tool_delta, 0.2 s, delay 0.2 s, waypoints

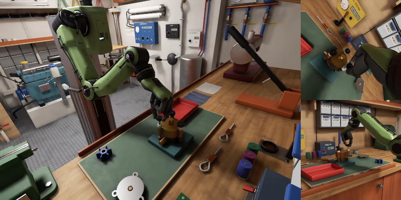R 14 306 429, -14 97 -21, 83 0 -56, 8, tips 15 30 124, 15 63 125, 7 45 63, -10 43 56. Camera 1347, -3 48 88, 100 6 0

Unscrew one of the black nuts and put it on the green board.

R462505526502500514492t500520493i504481493m500500500r500499500
